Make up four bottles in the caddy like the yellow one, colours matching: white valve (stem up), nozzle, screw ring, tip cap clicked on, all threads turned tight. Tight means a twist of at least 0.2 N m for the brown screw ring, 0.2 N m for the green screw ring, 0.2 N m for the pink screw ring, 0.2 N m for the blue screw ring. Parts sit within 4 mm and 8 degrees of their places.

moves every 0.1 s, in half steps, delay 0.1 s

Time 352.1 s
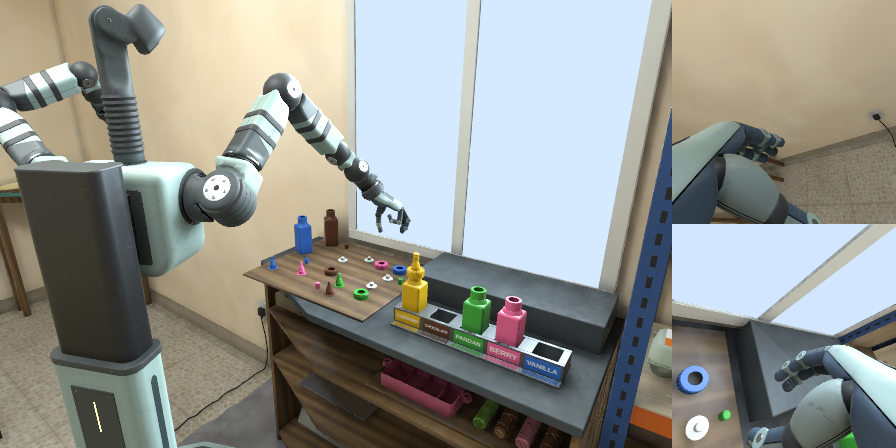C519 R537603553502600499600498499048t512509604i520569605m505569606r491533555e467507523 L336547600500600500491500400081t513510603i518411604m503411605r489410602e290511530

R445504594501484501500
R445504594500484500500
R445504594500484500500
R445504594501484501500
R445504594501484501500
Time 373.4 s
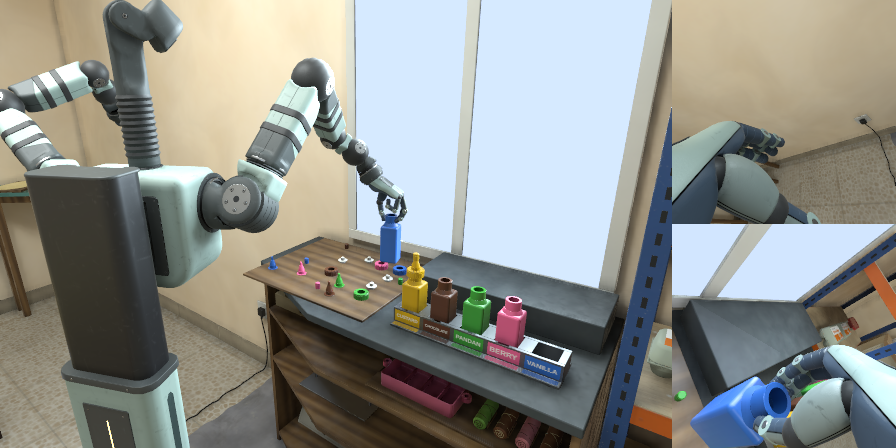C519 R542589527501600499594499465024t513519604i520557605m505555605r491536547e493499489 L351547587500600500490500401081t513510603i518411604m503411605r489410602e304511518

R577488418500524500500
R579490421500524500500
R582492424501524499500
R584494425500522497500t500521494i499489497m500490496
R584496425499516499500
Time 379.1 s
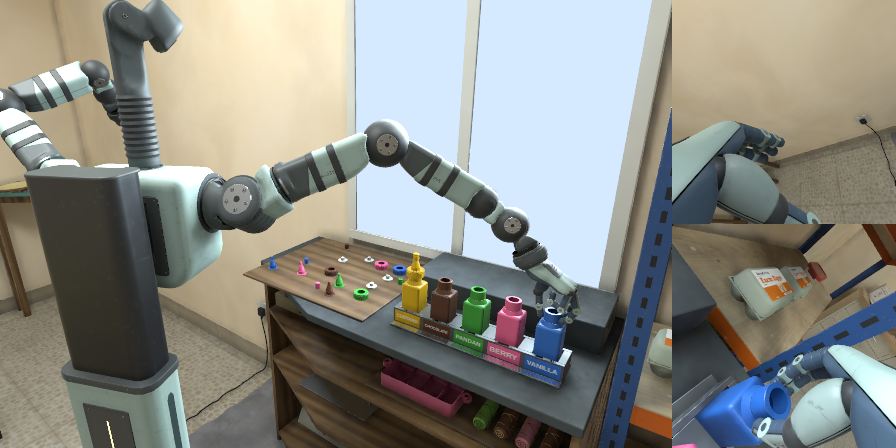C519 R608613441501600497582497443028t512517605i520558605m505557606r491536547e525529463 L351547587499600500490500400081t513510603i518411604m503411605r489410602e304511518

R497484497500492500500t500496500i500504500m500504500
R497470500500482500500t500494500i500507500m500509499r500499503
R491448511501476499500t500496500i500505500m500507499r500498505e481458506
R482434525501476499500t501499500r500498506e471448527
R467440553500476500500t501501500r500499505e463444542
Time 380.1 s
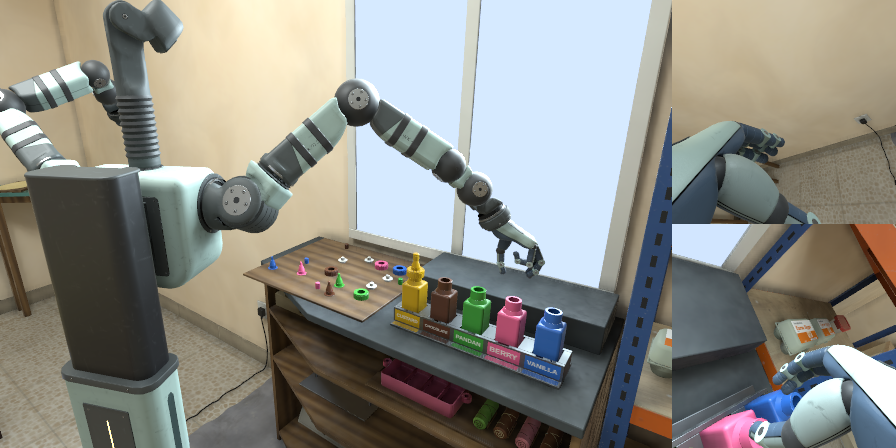C519 R593598467501600497597498477039t513514605i520565605m505565605r491534555e510509476 L351547587499600500490500400081t513510603i518411604m503411605r489410602e304511518

R444512593500476500500
R447516593500476500500
R447520593501476501500
R447524590501476501500
R447528587500476500500
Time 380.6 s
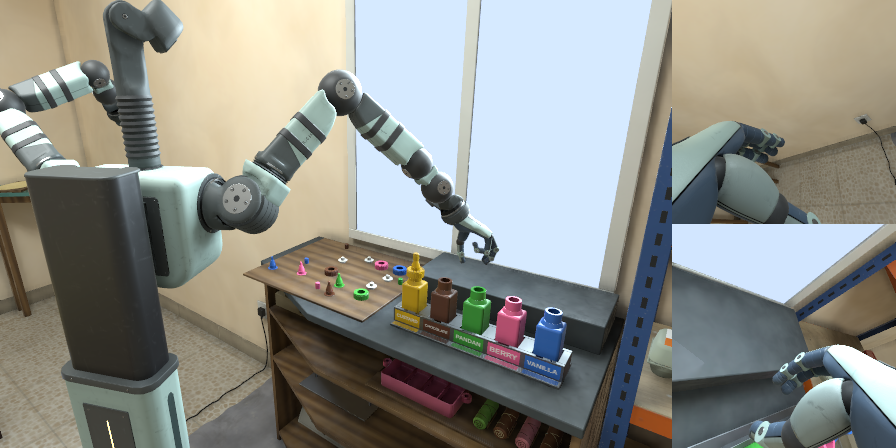C519 R579603493501600498600499500038t513514605i520565605m505565605r491534555e503506486 L351547587499600500490500400081t513510603i518411604m503411605r489410602e304511518

R447528587500476500500
R448530589501476501500
R448530589501476501500
R448530589500476500500e490512534
R448530589500476500500
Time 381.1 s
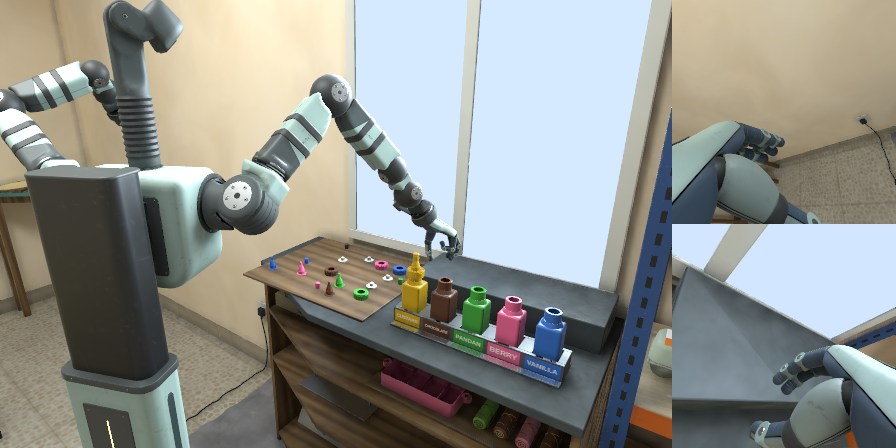C519 R565612517501600498597499523038t513514605i520565605m505565605r491534555e498508497 L351547587500600500490500401081t513510603i518411604m503411605r489410602e304511518

R447530587501476501500
R447530587503476500500
R448530589501476499500
R450530587500476500500
R448530589501476501500
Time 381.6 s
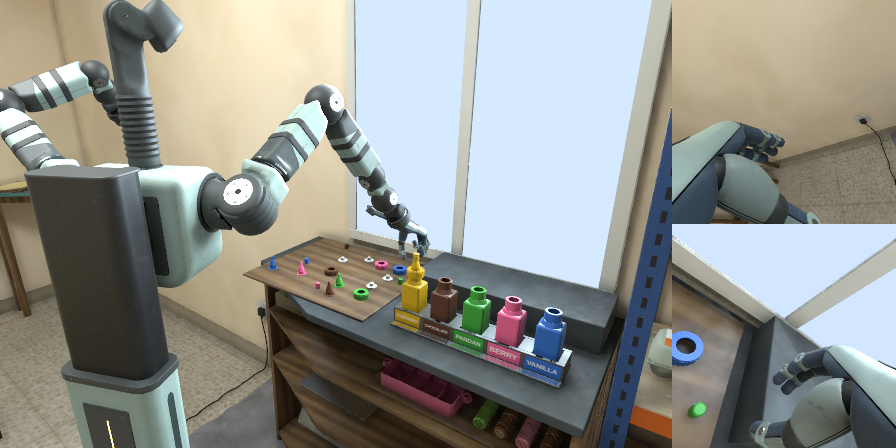C519 R551621542501600498590499544038t513514605i520565605m505565605r491534555e494515508 L351547587500600500490500400081t513510603i518411604m503411605r489410602e304511518

R448528589501476501500
R450528587500476500500
R450530587500476500500
R448530589501476499500
R449530586503476500500
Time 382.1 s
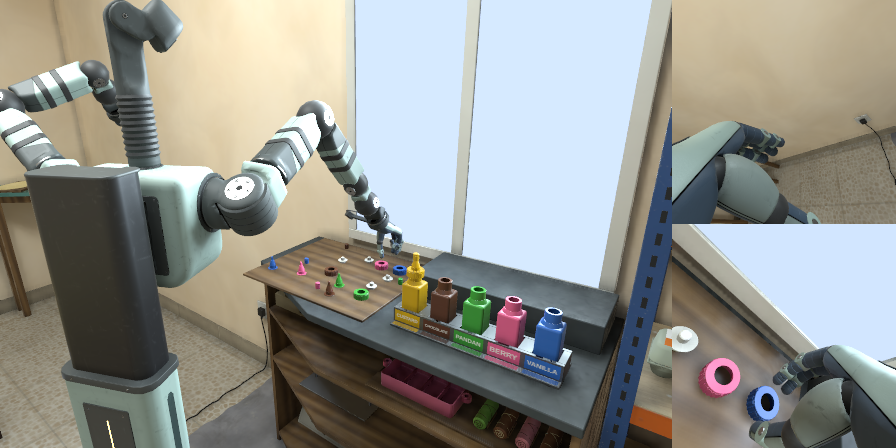C519 R537629566501600499578500563038t513514605i520565605m505565605r491534555e488524519 L351547587500600500490500400081t513510603i518411604m503411605r489410602e304511518

R455526578501476501500
R461522566500476500500
R470516550500476500500
R479510533503478500500
R491504517503486500500
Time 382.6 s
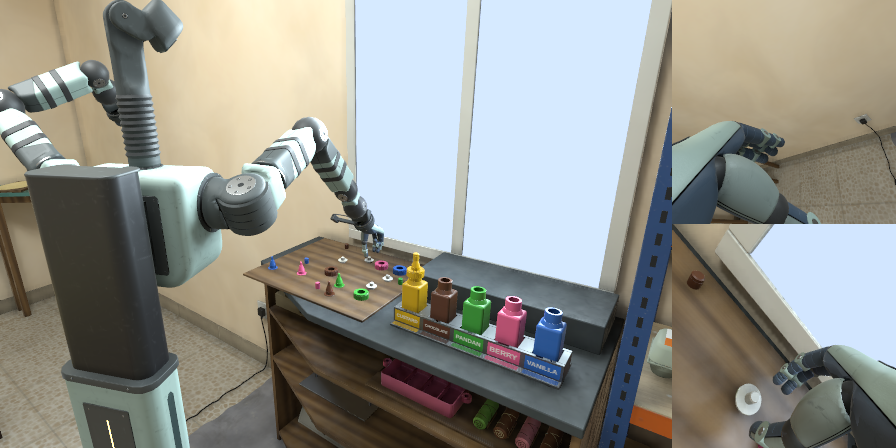C519 R527635583501600500562500578038t513514605i520565605m505565605r491534555e485533525 L351547587500600500490500401081t513510603i518411604m503411605r489410602e304511518

hold
hold
R500498497
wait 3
R502500496
hold
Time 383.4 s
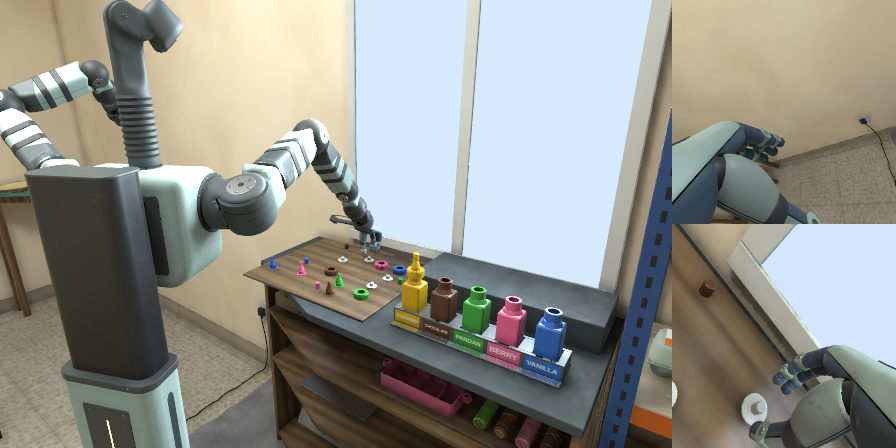C519 R527635584501600500561499579038t513514605i520565605m505565605r491534555e485533525 L351547587500600500490500400081t513510603i518411604m503411605r489410602e304511518

hold
hold
Rt500504500i500496500m500497500
R501502499t500505500i500495500m500495500
Rt500505500i500495500
R500502497t500505500i500495500m500495500
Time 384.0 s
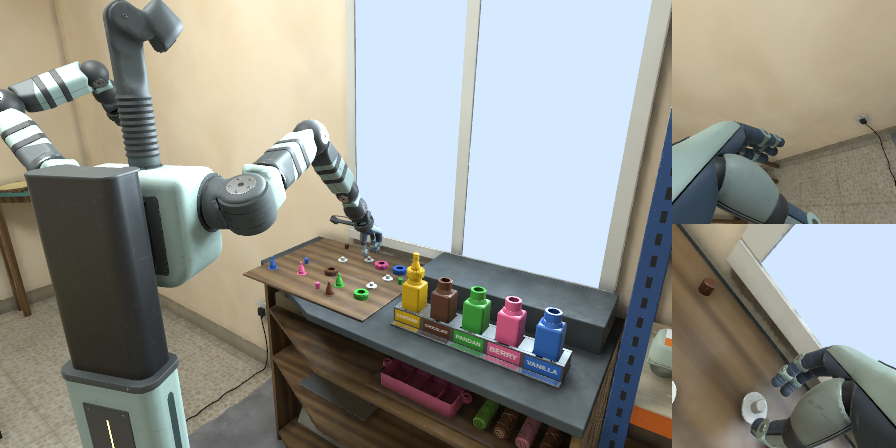C519 R527636583501600500561499579030t513518605i520560605m505561605r491534555e486534525 L351547587500600500490500400081t513510603i518411604m503411605r489410602e304511518

R500502497t500505500i500495500m500495500
R500504497t500505500i500495500m500495500
R499508499t500505500i500495500m500495500
R499512499t500505500i500495500m500495500
R500512497t500505500i500495500m500495500
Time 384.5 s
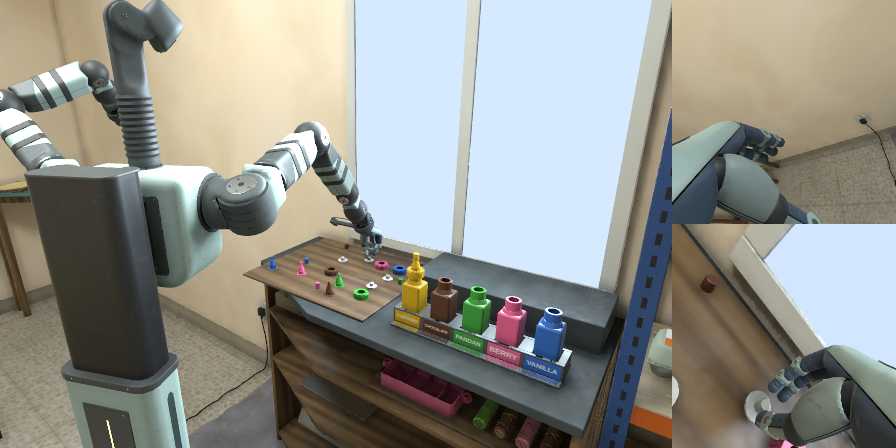C519 R527638583501600500561499579015t513525605i520553605m505553605r491534555e486535525 L351547587500600500490500400081t513510603i518411604m503411605r489410602e304511518

R501512499t500505500i500495500m500495500
Rt500505500i500494500m500495500
Rt500505500i500494500m500495500
Rt500500499i500499499m500495500
Rt500500499m500495500
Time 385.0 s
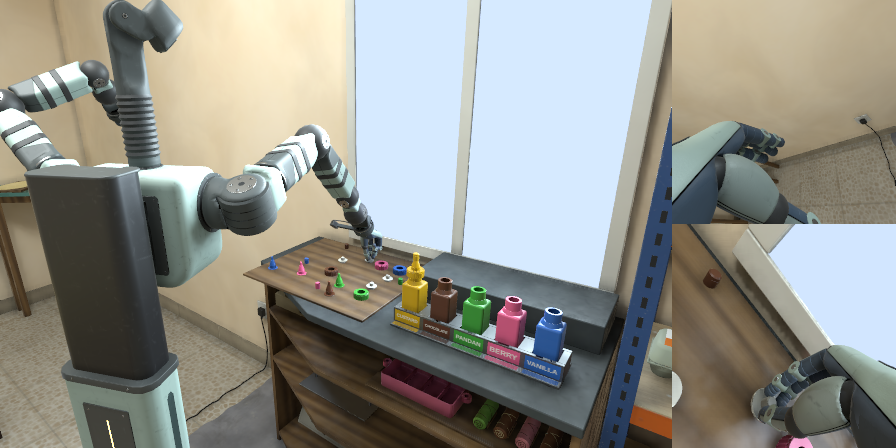C519 R527640584501600500561499579006t513528605i521547606m505547606r491534555e486537526 L351547587500600500490500400081t513510603i518411604m503411605r489410602e304511518

Rt500508498i499495499m500499499
R500500497r500500498
Ri499495499
Rt501507498m500498499r500500497
R500498497
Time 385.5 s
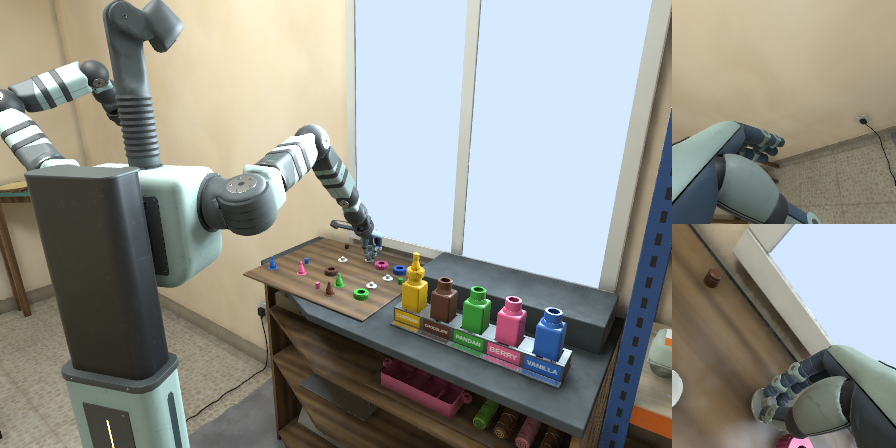C519 R527640583501600500561499579005t512530605i520547606m505547605r491534553e486537526 L351547587500600500490500400081t513510603i518411604m503411605r489410602e304511518

R500484497500504500500
R505466493500508500500r500501499
R518446475500510500500
R533438453500510500500
R546442435500510500500
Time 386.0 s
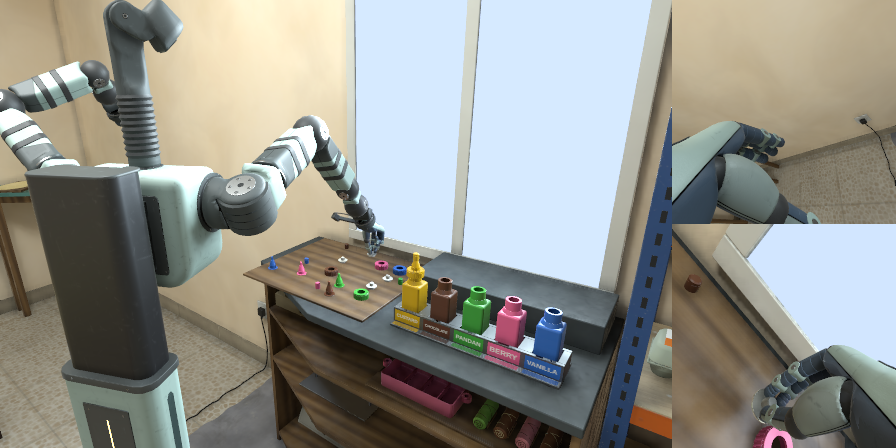C519 R531630579501600500566499575005t512530605i520547606m506547605r491535551e486528522 L351547587500600500490500400081t513510603i518411604m503411605r489410602e304511518

R557450423500510500500
R560458417499510501500
R561464416499510501500
R560466417500510500500
R560464417500510500500
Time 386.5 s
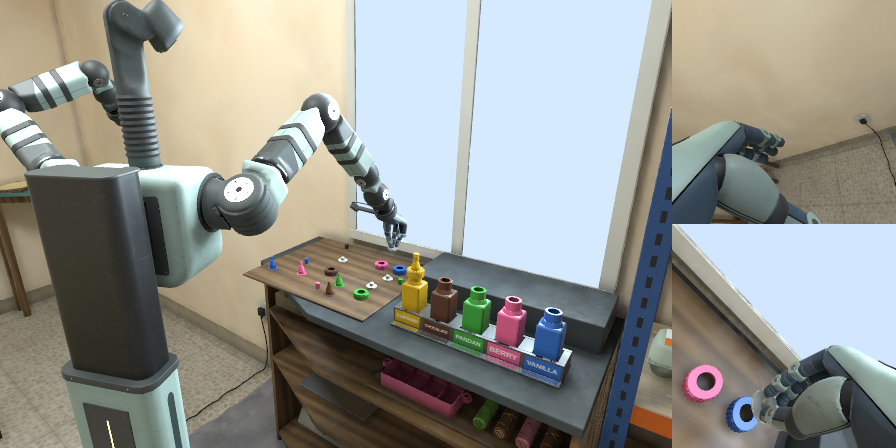C519 R547619557501600499573500569005t512530605i520547606m506547605r491535551e494516510 L351547587500600500490500401081t513510603i518411604m503411605r489410602e304511518

R561462416500510500500e523476457
R561464416500510500500
R560464417500510500500t502507498
R560464417500510500500
R558466416500510500500
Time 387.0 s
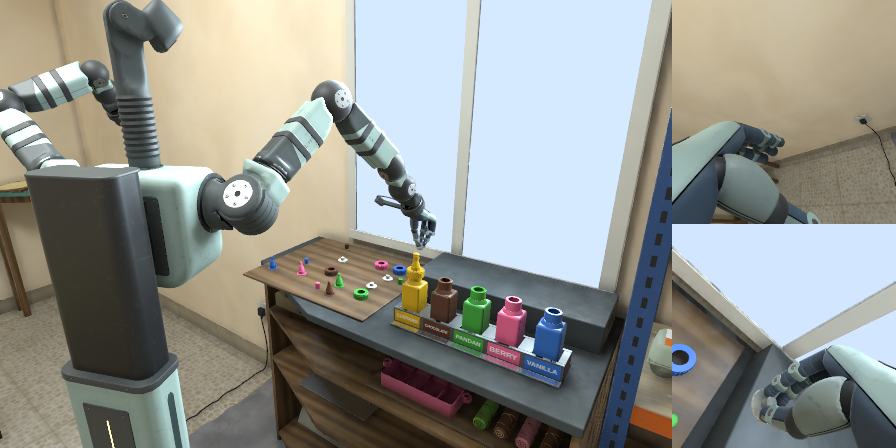C519 R563609535501600499579500561005t513530605i520547606m506547605r491535551e501510496 L351547587500600500490500400081t513510603i518411604m503411605r489410602e304511518

R559470413500510500500
R556474410500510500500
R554476409500512500500
R550480407500512500500
R548486404499510499500
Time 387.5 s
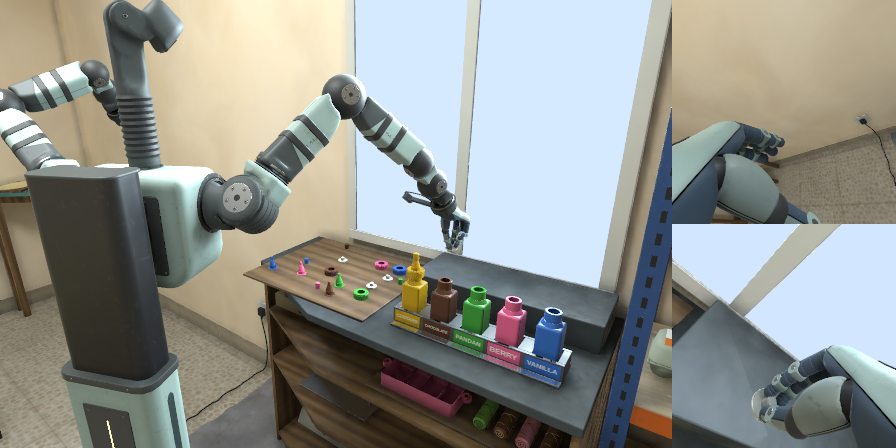C519 R579602511501600499585500553005t513530605i521547606m506547605r491535551e507508482 L351547587500600500490500401081t513510603i518411604m503411605r489410602e304511518

R545492401499510499500
R542496401500510500500
R541498400500510500500e525516463
R541498400500510500500e525520471
R541498400500510500500e526526476
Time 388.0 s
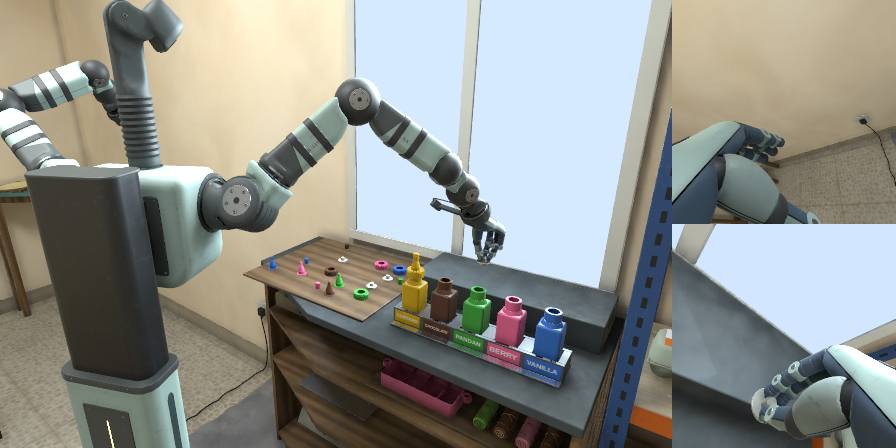C519 R591601484501600499589500545005t513530605i521547606m506547605r491535551e513511471 L351547587500600500490500401081t513510603i518411604m503411605r489410602e304511518

R539498401501510499500e525530471
R538500400501510499500e528536469
R538500400500510500500e528540466
R539500398499512499500e531546466
R539500401499512499500e533554462
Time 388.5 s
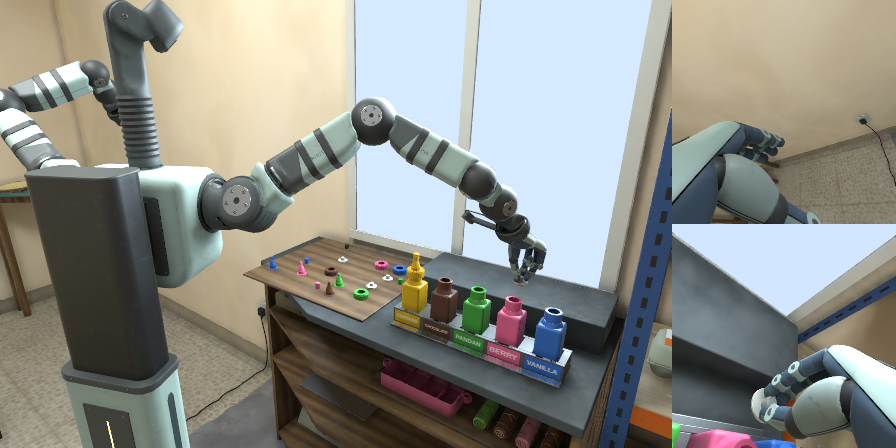C519 R602601457501600499593499536005t513530605i521547606m506547605r491535551e521521462 L351547587500600500490500401081t513510603i518411604m503411605r489410602e304511518

R532502416500510500500e526552460
R524506434500510500500e520546465
R516510455499510499500e514532479
R508512473499510499500
R502506487
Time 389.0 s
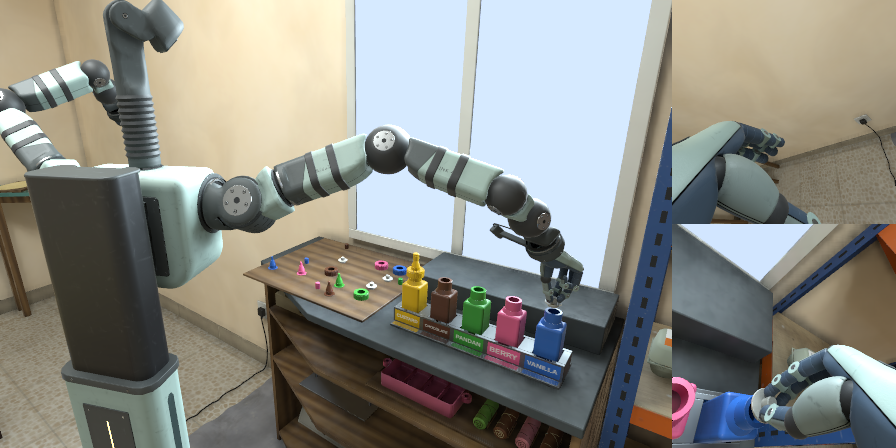C519 R609604442501600499596500527005t513530605i521547606m506547605r491535551e525531455 L351547587499600500490500400081t513510603i518411604m503411605r489410602e304511518

hold
R499498499
hold
hold
R497500500501500499500
R497502500
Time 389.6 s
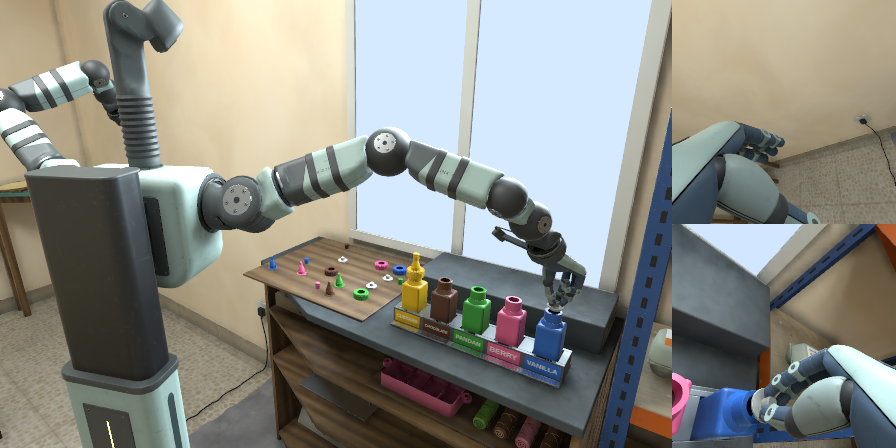C519 R609604441501600499596499526005t513530605i521547606m506547605r491535551e526532454 L351547587499600500490500401081t513510603i518411604m503411605r489410602e304511518

R497506500
R497510500501500501500
R497510500
R499508499
hold
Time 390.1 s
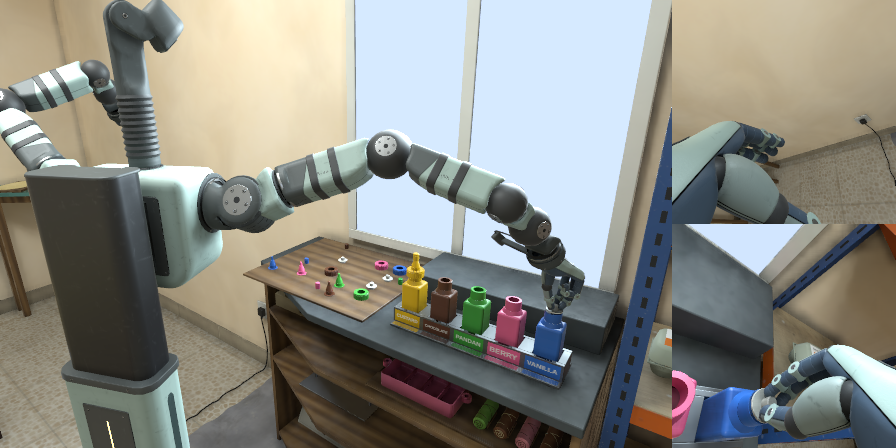C519 R609607442501600500596499526005t513530605i521547606m506547605r491535551e526533454 L351547587499600500490500400081t513510603i518411604m503411605r489410602e304511518

hold
hold
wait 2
R496498498
hold
hold
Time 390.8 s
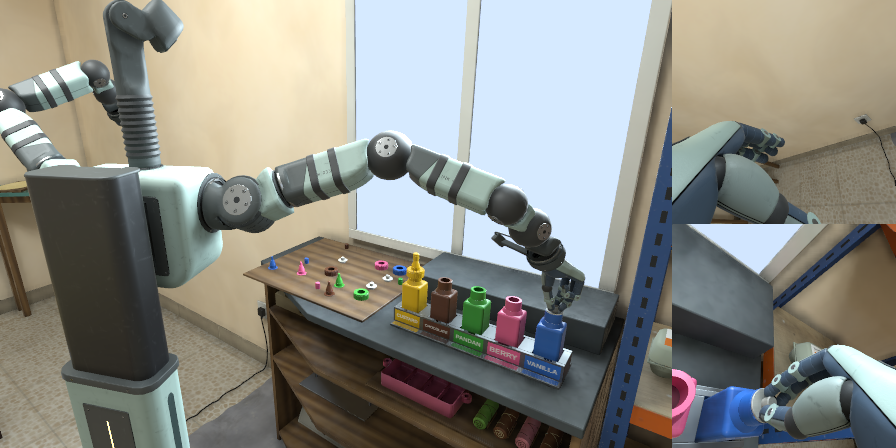C519 R609607442501600500596499526005t513530605i520547606m506547605r491535551e526533454 L351547587499600500490500400081t513510603i518411604m503411605r489410602e304511518

hold
hold
Re495490488
Re489482480
Re491484478
R497498500e492488480
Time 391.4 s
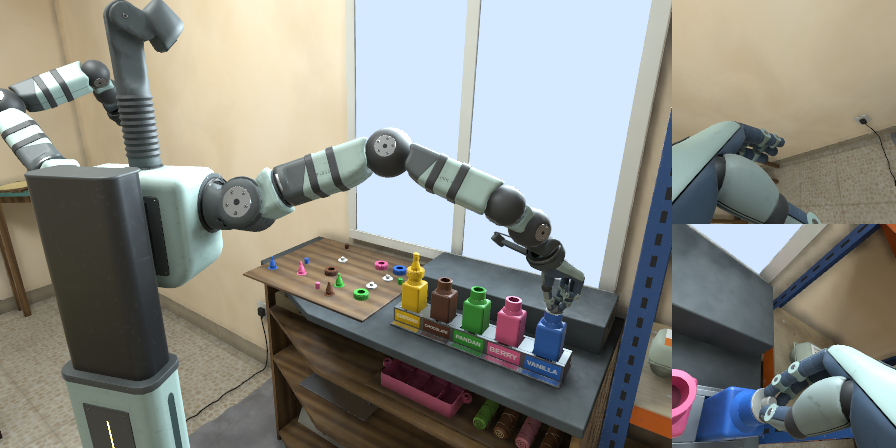C519 R609607441501600500597499526005t513530605i520547606m506547605r491535551e525530451 L351547587499600500490500401081t513510603i518411604m503411605r489410602e304511518

Re491488478
Rt501503499i499498499m500499499
R497496500500502500500t500501500i500500501m500499500
Rt500499500i500501500m500501500
R499496499501504499500i500500499m500501500
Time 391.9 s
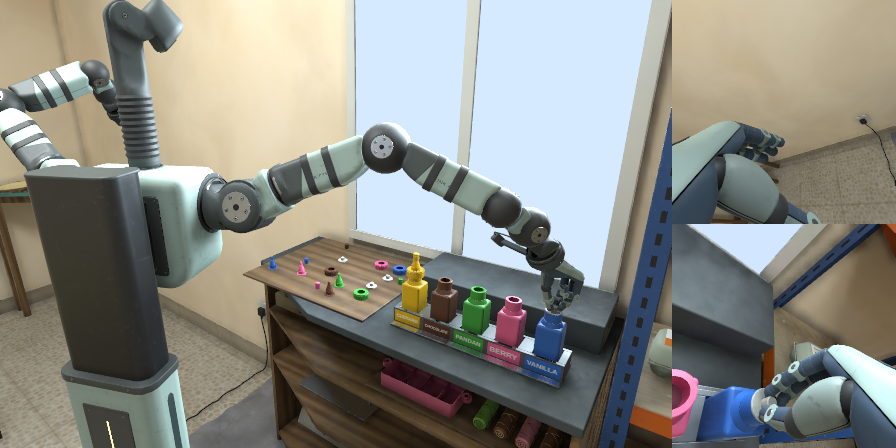C519 R608607442501600499597500525006t513529605i521549607m506547606r491535551e523529448 L351547587499600500490500400081t513510603i518411604m503411605r489410602e304511518

Rt500499500i500500499m500502500e502502511
R499498499500504500500t500499500i500504500
R497492500t500496499i500509499m500505500
R494480503500498500500t500493499i500511497m500508500r500500502e498492510
R485472516499496499500t500491499i500515498m500510500r500499503e496482528
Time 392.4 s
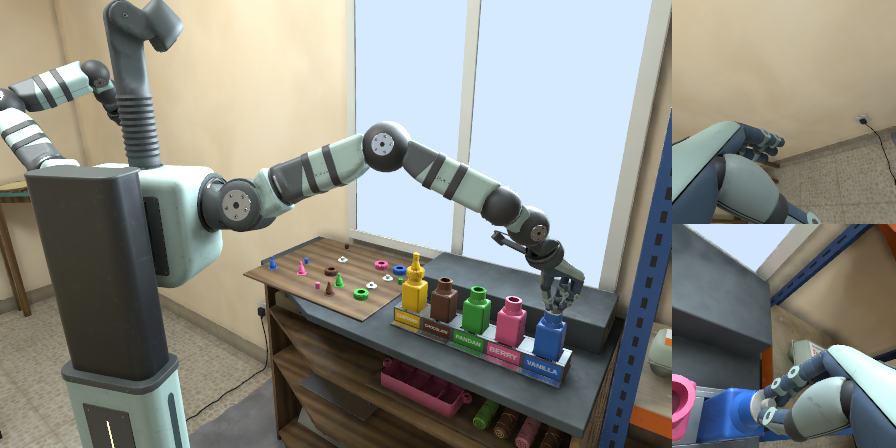C519 R609606442501600500597499523011t512526605i520549607m506550606r491535551e524528450 L351547587499600500490500401081t513510603i518411604m503411605r489410602e304511518

R473470544499494499500t500490500i500512499m500511500r500499503e491468555
R458476572500494500500t500494500e482458574
R448486589i500502500r500500501e476456580
R444494596500496500500
R444496596500494500500r500500501
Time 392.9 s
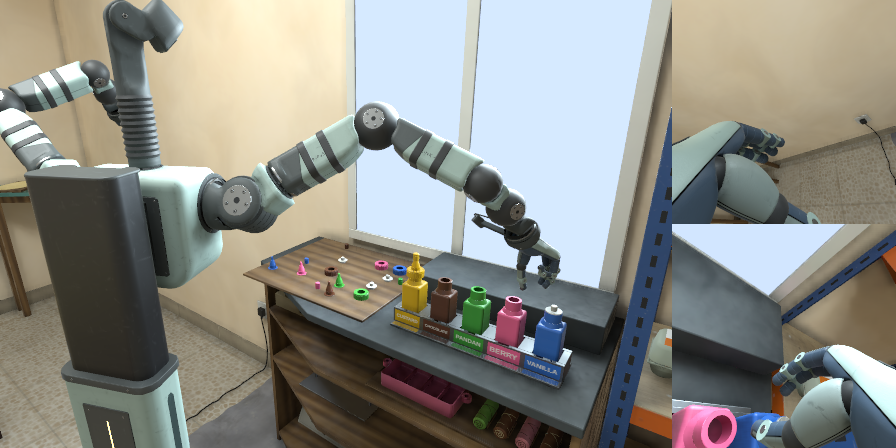C519 R599601459501600499596499527036t512515604i520564605m506563605r491534555e518517469 L351547587499600500490500400081t513510603i518411604m503411605r489410602e304511518

R443498594501494501500
R441498593501496501500
R436502590500496500500
R430504586500494500500
R425506581500494500500
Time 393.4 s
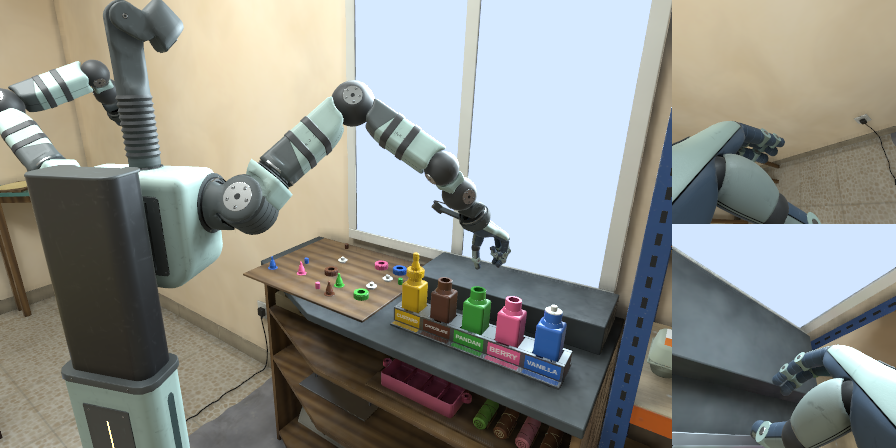C519 R585601482501600499595499531036t512515604i520564605m506564605r491534556e509510484 L351547587499600500490500400081t513510603i518411604m503411605r489410602e304511518

R421510573500496500500
R415514568500496500500e446480542
R411516563501494501500e446484539
R411516560501494501500e443490545
R409520557500496500500
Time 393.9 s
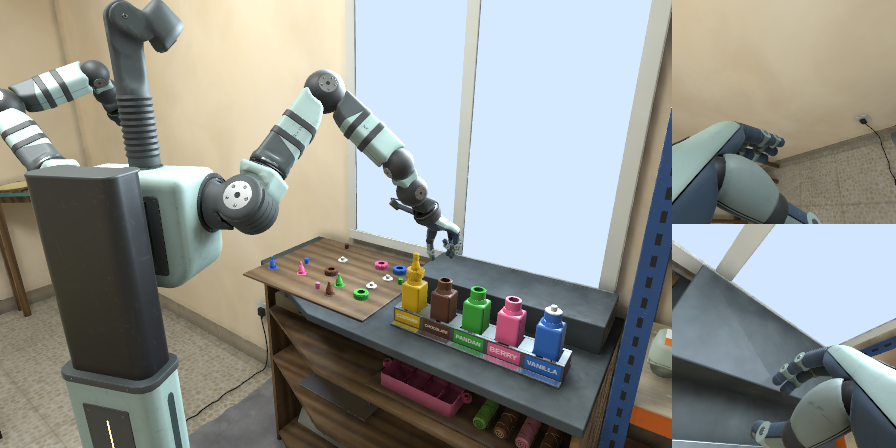C519 R561605504501600499593499537036t512515604i520564605m506564605r491534556e491505500 L351547587499600500490500400081t513510603i518411604m503411605r489410602e304511518

R407520559500496500500
R409520557500496500500
R409518557500494500500
R409518557
R409520557500496500500
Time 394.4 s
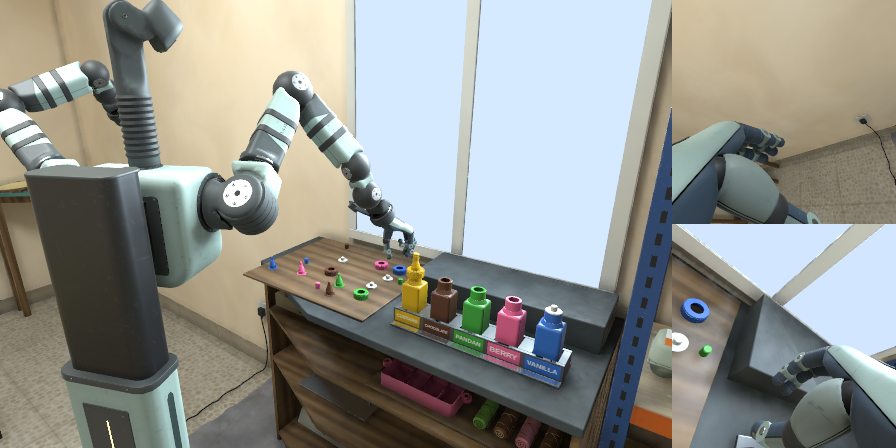C519 R536611520502600499591499541036t512515604i520564605m506564605r491534556e470506513 L351547587500600500490500400081t513510603i518411604m503411605r489410602e304511518

R409520557500494500500e417516528
R410520556e433504510
R410520556501496501500e449498498
R410520556501494501500e463496496
R409520557e473498498
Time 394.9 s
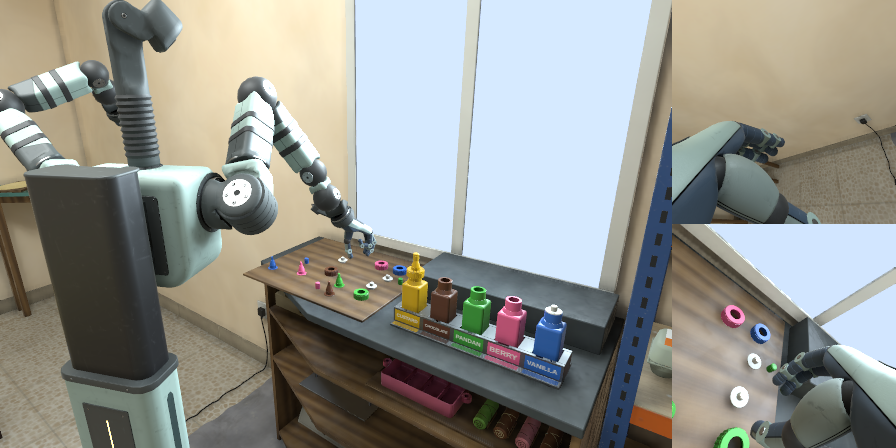C519 R511616536501600500589499545036t512515604i520564605m506564605r491534556e453508516 L351548587500600500490500400081t513510603i518411604m503411605r489410602e304511518

R409520557500496500500e482502501
R410520559500494500500e491508505
R409520557500494500500e500512511
R409520557501496501500e505520517
R409520557501496501500e508528523
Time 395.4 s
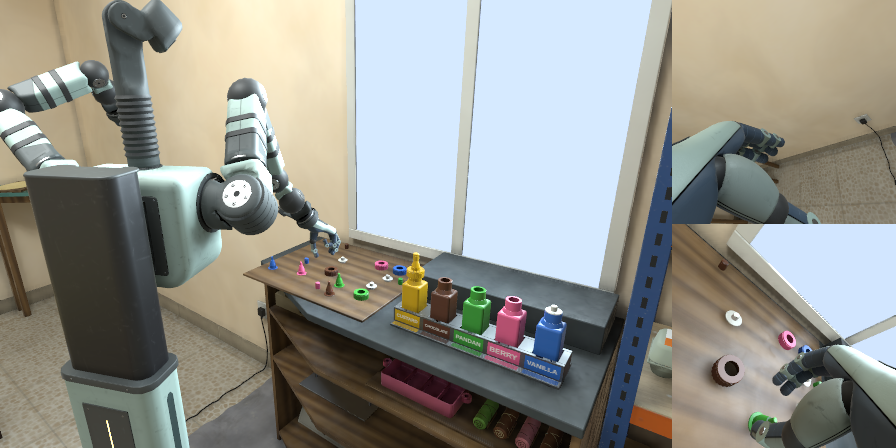C519 R486622552501600500587499550036t512515604i520564605m506564605r491534556e451510517 L351547587500600500490500400081t513510603i518411604m503411605r489410602e304511518

R409520557500494500500e507536529
R410520556500494500500e506544533
R409520557500494500500e503552535
R413518553500494500500e496556534
R425516545e492554529
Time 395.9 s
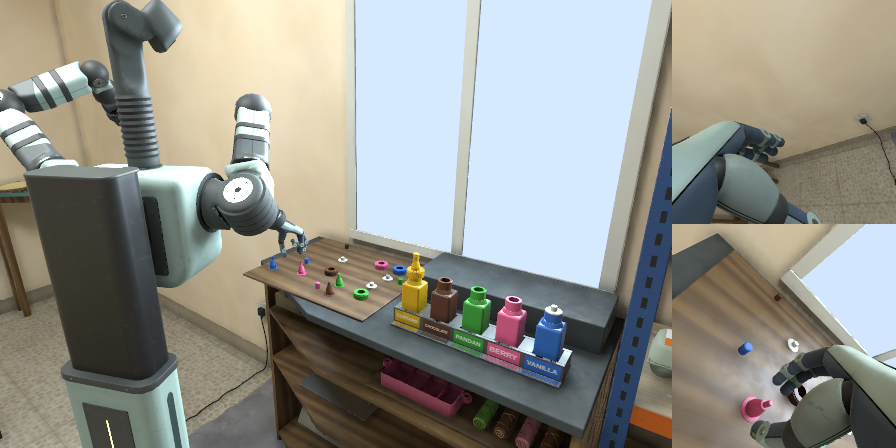C519 R461627569501600500584499554036t512515604i520564605m506564605r491534556e451522526 L351547587500600500490500400081t513510603i518411604m503411605r489410602e304511518

R441514536501496501500e492548524
R457510527501494501500e494538517
R474506516e497526511
Re500514506
hold
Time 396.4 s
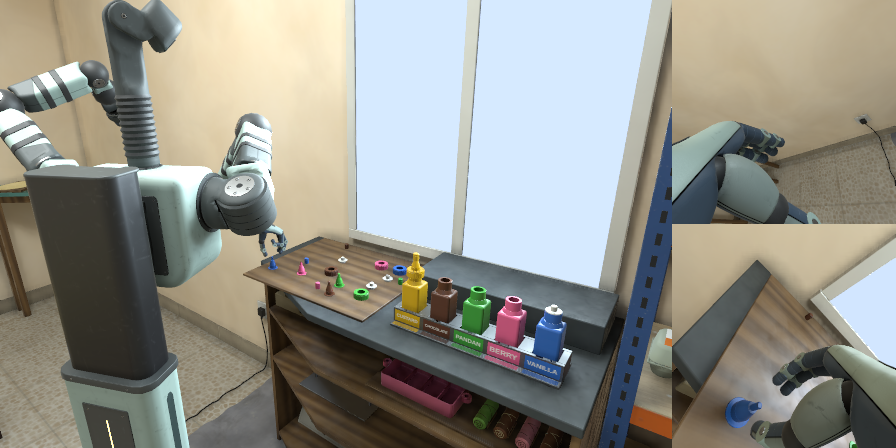C519 R448630576501600500583500556036t512515604i520564605m506564605r491534556e450530530 L351547587500600500490500401081t513510603i518411604m503411605r489410602e304511518

R501498499
hold
hold
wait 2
R506500497
hold
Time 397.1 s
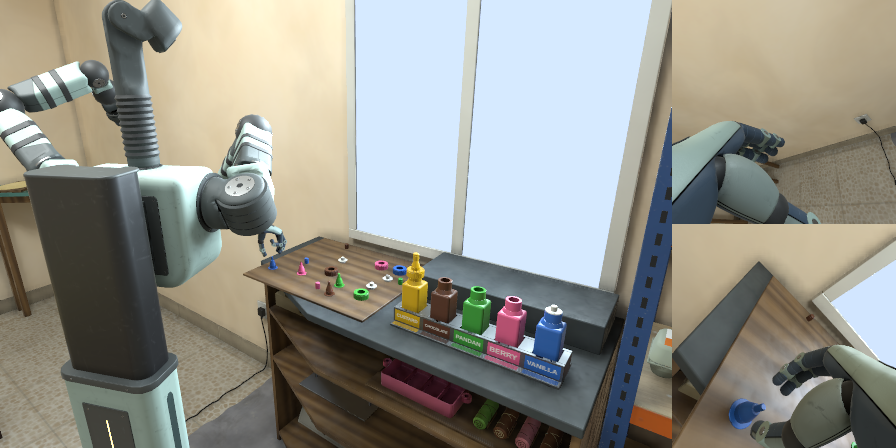C519 R448630577501600500583499556036t512515604i520564605m506564605r491534556e450530530 L351547587500600500490500400081t513510603i518411604m503411605r489410602e304511518

hold
hold
R502516496t500504500i500497500m500496500e507518507
R500534497t500505500i500496500m500495500e514540515
R500540497i500496500m500495500e516550518
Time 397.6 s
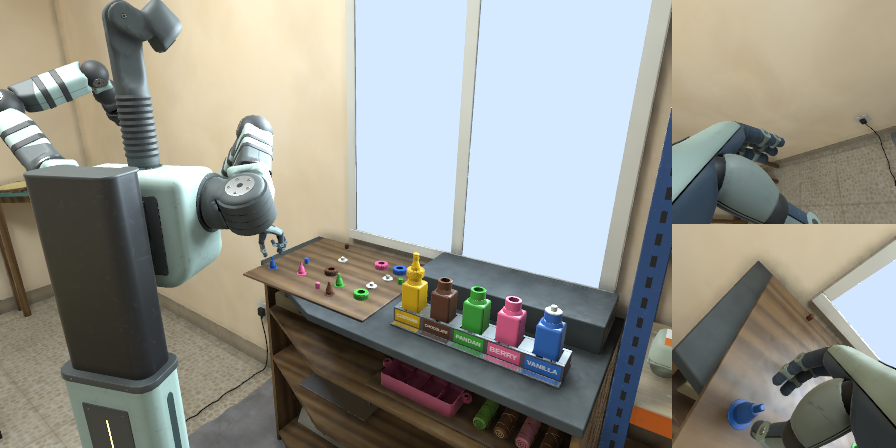C519 R448632577501600500583499556035t512515604i520563605m506563605r491534556e451531530 L351547587500600500490500400081t513510603i518411604m503411605r489410602e304511518

R501536499t500504500i500496500m500494500e515544513
R501526499t500504500i500496500m500494500e508532509
R502518496t500504500i500496500m500494500
R502508496t500504500i500496500m500494500
Rt500504500i500496500m500494500
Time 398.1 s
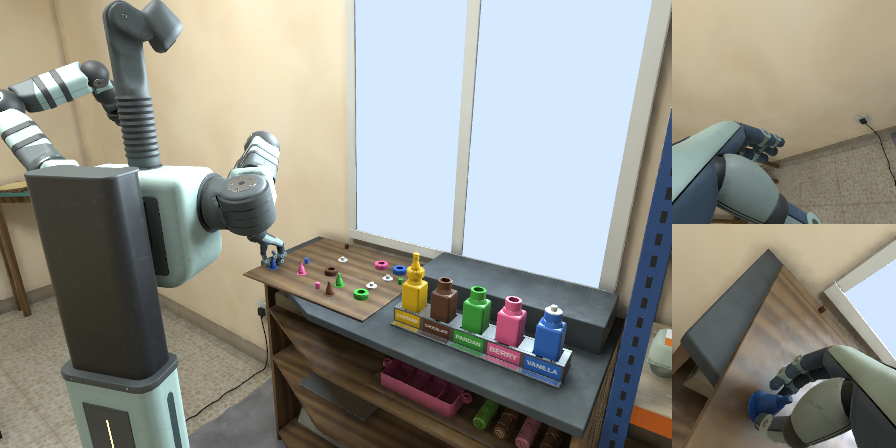C519 R448641576501600500583499556019t512522604i520556605m506553606r491534556e454541533 L351547587500600500490500401081t513510603i518411604m503411605r489410602e304511518

Rt500502500i500496500
Rt500499500i500496500m500500499
hold
Rt501507499i500499500m499496499r500500499
Rt501510498i499499499m499494499r500500498
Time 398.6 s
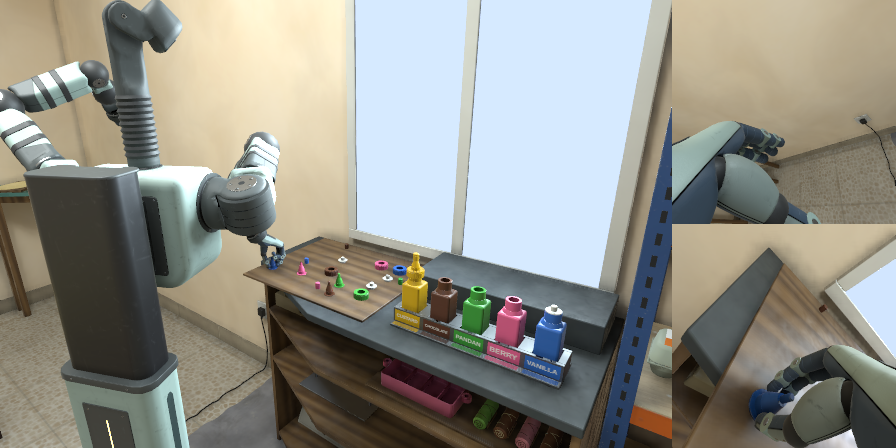C519 R448641576501600500583499556017t512522605i520552605m506551605r491534556e454541533 L351547587500600500490500400081t513510603i518411604m503411605r489410602e304511518

Rt501507498i499500499m500496499r500500497e487494498
Ri499498499e475488496
R501496499t500506498i500497499m500497498r500500498e473484495
R501482499r500500498
R506466495500502500500m500496499
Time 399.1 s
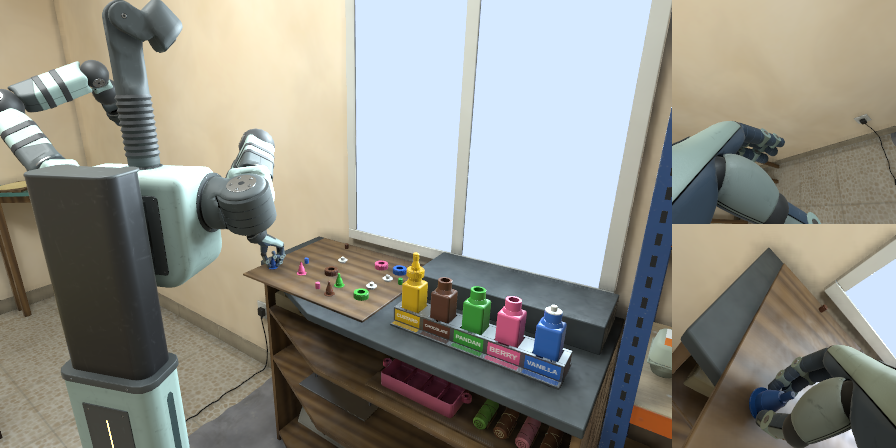C519 R448640576501600500583499556014t513524604i520553605m505549605r491534552e450537532 L351547587500600500490500401081t513510603i518411604m503411605r489410602e304511518

R529450481500504500500m500496499r500501498
R554442469500506500500t499507499
R572446457r500501498
R583454451500504500500
R591462448500504500500t500508498i499497499m499495498r500501499
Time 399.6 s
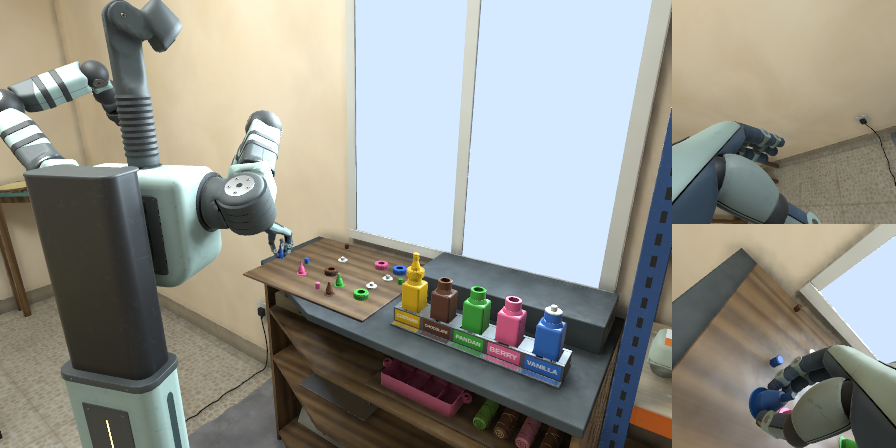C519 R460627570501600500584499554014t513524605i520553605m506549606r491535549e462523526 L351547587500600500490500401081t513510603i518411604m503411605r489410602e304511518

R593468447500504500500t500509498i499496499r500501499
R590470447500504500500r500501499
R590468447500504500500r500501499
R593468447500504500500r500500499
R593470447500506500500
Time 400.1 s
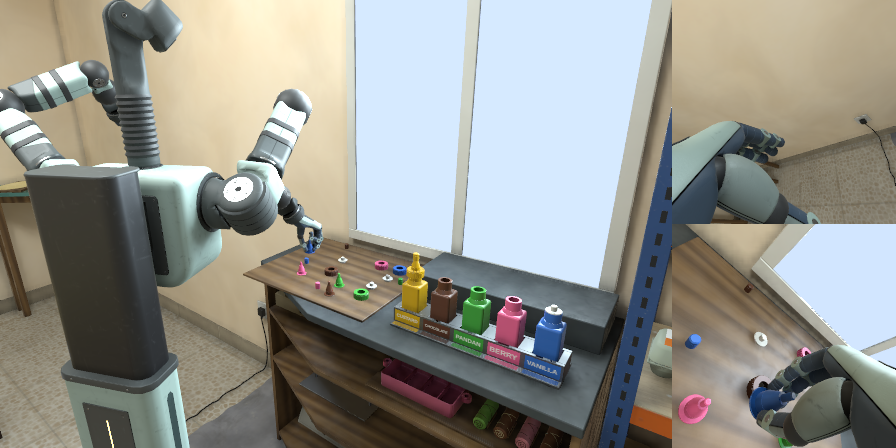C519 R485618556501600501586499551013t512525605i520553605m505548606r491536548e482512514 L351547587500600500490500401081t513510603i518411604m503411605r489410602e304511518

R593470447e578480431
R591470448499504499500e578484422
R591470448499504499500e571488415
R590468447500504500500e564490408
R590468447500504500500
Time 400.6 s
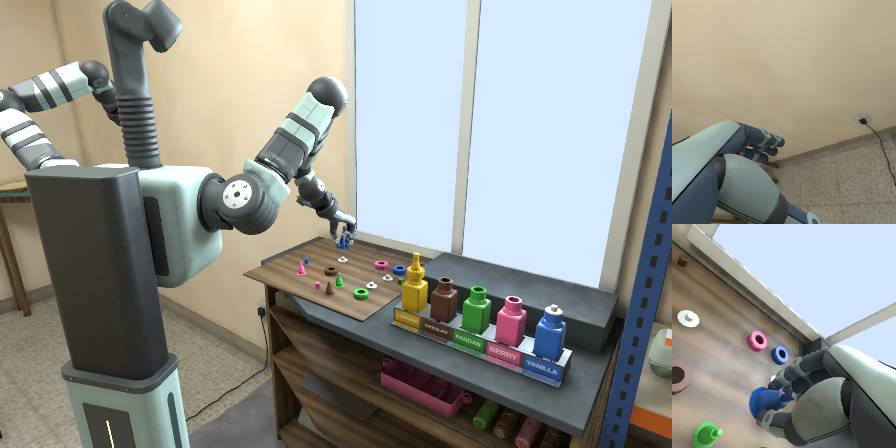C519 R510610542501600500588499547013t512525605i520553605m505548606r491536547e502508491 L351547587500600500490500400081t513510603i518411604m503411605r489410602e304511518

R591470445500506500500
R590472444
R584474444500504500500
R568480450
R551488461499502499500e505502452
